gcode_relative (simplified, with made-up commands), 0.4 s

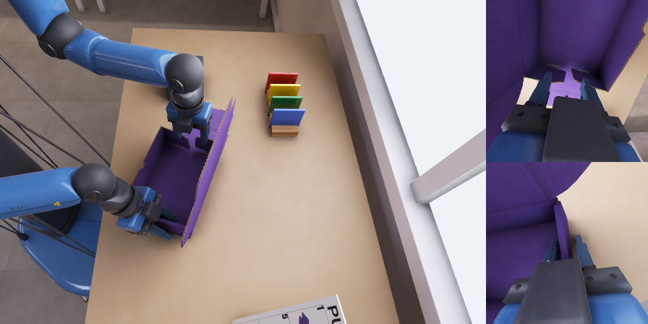R 439 -129 25, 53 -6 -84, -13 -99 -2, 32. L 453 100 85, 0 0 -100, -99 12 0, 58. Base. Camera 586 -327 769, 1 48 -88, 99 13 8

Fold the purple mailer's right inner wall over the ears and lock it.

T1 G91 G1 X-0.4 Y-6.1 Z1.2 A-7.9 B1.2 C0.0 S32.1
